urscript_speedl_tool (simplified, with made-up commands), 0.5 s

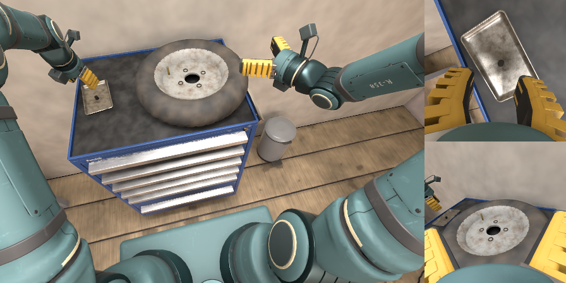R 110 332 455, -71 7 70, 70 2 71, 87. L -414 471 511, -11 95 28, 95 19 -27, 46. Camera 574, 0 86 51, 100 0 0

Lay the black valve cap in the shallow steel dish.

right: speedl(in_tool([0.000, 0.000, 0.000, 0.00, 0.00, 0.00]), a=5)
right: rq_move(1)
left: speedl(in_tool([0.000, 0.001, -0.033, 0.04, 0.06, 0.00]), a=5)
left: rq_move(0)
